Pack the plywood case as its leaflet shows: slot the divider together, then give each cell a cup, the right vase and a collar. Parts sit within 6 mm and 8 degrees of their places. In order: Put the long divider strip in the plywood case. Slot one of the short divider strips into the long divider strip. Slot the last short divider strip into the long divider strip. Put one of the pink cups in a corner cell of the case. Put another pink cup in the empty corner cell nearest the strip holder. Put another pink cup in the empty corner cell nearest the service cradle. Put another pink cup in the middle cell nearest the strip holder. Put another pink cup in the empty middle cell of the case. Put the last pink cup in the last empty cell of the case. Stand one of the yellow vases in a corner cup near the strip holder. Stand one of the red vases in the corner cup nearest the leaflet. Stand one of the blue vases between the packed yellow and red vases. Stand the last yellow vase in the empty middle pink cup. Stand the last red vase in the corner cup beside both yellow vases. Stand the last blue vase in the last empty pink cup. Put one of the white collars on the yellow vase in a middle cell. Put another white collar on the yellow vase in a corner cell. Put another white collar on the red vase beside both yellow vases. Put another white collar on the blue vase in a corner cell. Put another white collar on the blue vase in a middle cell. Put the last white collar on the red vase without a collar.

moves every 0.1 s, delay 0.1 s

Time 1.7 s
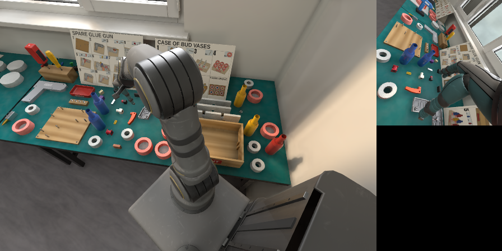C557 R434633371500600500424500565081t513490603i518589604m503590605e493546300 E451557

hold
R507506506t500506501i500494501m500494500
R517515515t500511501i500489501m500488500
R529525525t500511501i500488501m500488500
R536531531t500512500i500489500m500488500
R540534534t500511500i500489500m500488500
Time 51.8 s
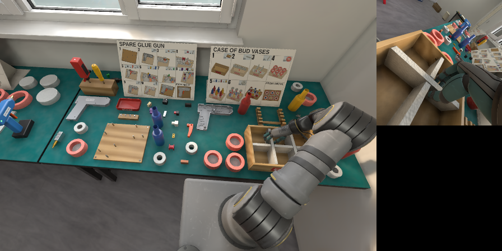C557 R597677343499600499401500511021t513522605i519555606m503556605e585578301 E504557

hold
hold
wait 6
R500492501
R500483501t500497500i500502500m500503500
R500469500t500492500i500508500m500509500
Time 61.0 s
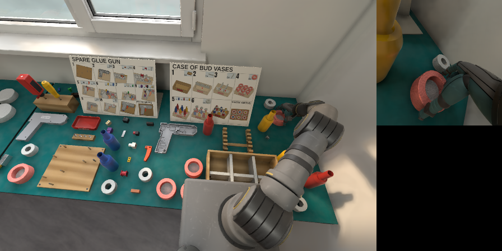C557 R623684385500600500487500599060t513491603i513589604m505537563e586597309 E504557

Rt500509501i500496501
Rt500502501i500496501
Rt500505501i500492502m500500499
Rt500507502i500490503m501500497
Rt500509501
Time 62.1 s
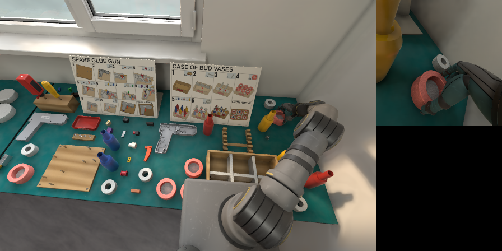C557 R623683385500600500487500599051t513497604i513584606m505537557e586596309 E504557

R500458500
R499448500e488466496
R500440500e485465496
R500436500
R500434500
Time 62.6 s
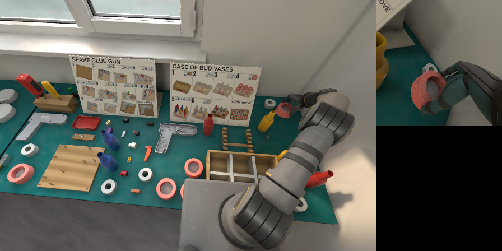C557 R623661386500600500487500599051t513497604i513583606m505537555e581583307 E504557

R500435499
R500440499
R500448499
R499466500
R500483500
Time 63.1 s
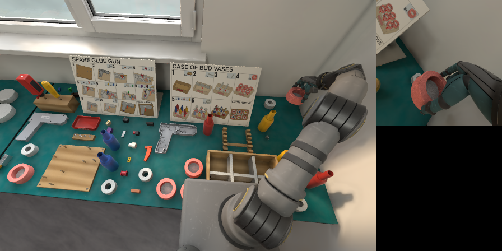C557 R623637385500600500487500599051t513497604i513583606m505537555e577574304 E504557

hold
hold
hold
hold
B495501500
B486503500
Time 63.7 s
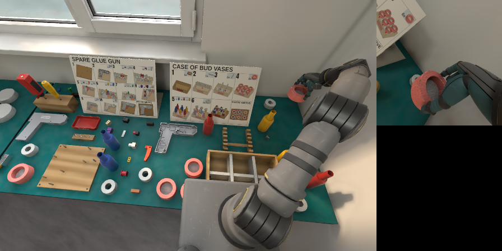C557 R623636385500600500487500599051t513497604i513583606m505537555e577573304 E504557

B475505500
B466508499
B457510499
B449511499
B442512499
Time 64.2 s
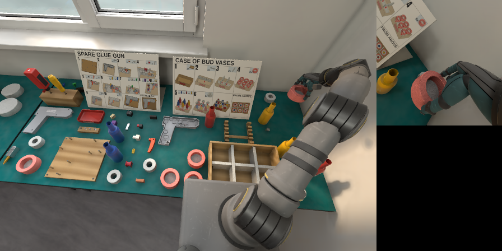C557 R623636385500600500487500599051t513497604i513583606m505537555e576573301 E504557

B437514499
B434515499
B432515499
B431515499
Rt501508501i500495501m500500499 B432515499
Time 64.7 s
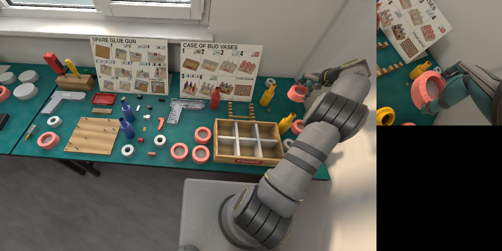C557 R623636385500600500487500599051t513497604i513583606m505537555e576573300 E504557

B436514500
B440513500
B446512499
B453510499
B462508499
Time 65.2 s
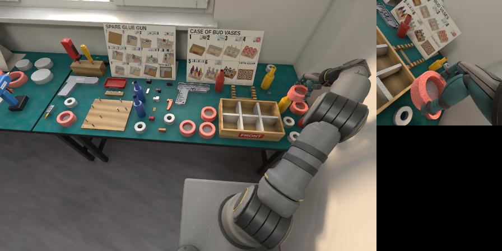C557 R623636385500600500487500599051t513496604i513583606m505537554e577573303 E504557

B472507500
B482505500
B492502500
hold
hold
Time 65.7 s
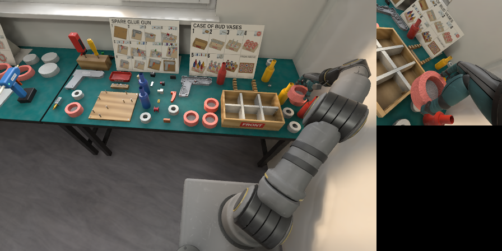C557 R623636385500600500487500599051t513496604i513583606m505537554e577573305 E504557

hold
hold
hold
hold
R500483500500506500500
R500467502500512500500
